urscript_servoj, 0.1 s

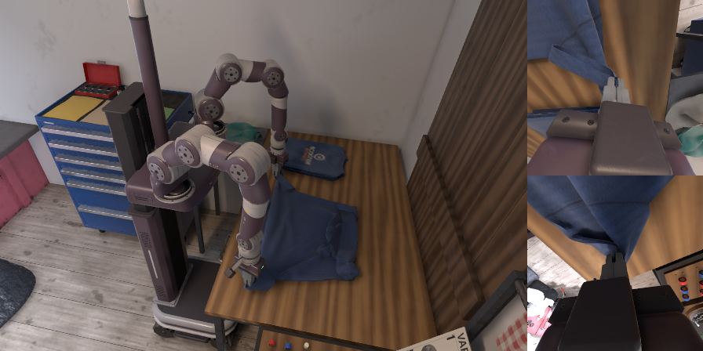R joints 20 49 26 111 3 -6 -93, 332 -286 862, 0 -1 -100, 94 -34 0, 4. L joints 25 31 57 89 -4 3 -136, 325 315 862, 0 0 -100, -91 41 0, 5. Torso joints 823. Base. Camera 476 -926 1865, -13 76 -64, 98 19 3
servoj([0.3413, 0.8501, 0.4591, 1.9386, 0.0581, -0.1066, -1.6245]) # right
rq_move(243) # right
servoj([0.4426, 0.5358, 0.9991, 1.5462, -0.0679, 0.0587, -2.3719]) # left
rq_move(242) # left
set_torso([0.823])
set_base([0.000, 0.000, 0.0000])

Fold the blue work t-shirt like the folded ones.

servoj([0.3463, 0.8505, 0.4568, 1.9383, 0.0654, -0.1047, -1.6354]) # right
rq_move(255) # right
servoj([0.4439, 0.5384, 1.0001, 1.5430, -0.0712, 0.0582, -2.3698]) # left
rq_move(237) # left
set_base([0.000, 0.000, -0.0002])
